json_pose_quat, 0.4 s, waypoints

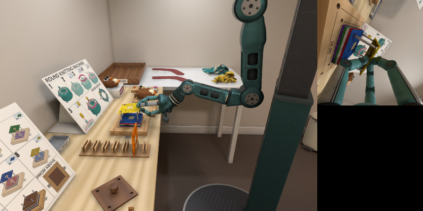R 466 165 113, 87 48 -11, 10 4 99, 0, tips 0 -12 152, 5 3 150, -5 3 151. Base. Camera -50 853 503, 47 -78 -41, -86 -51 -1
{"arm": {"position": [0.466, 0.165, 0.113], "rotation": [0.337, 0.384, 0.637, 0.577], "gripper": 0.000, "thumb": [0.000, -0.012, 0.152], "index": [0.005, 0.003, 0.150], "middle": [-0.005, 0.003, 0.151]}, "base": [0.000, 0.000, 0.000]}

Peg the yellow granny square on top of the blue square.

{"arm": {"position": [0.465, 0.165, 0.108], "gripper": 0.042, "thumb": [0.000, 0.021, 0.128], "index": [-0.030, -0.017, 0.114], "middle": [0.030, -0.017, 0.115]}}
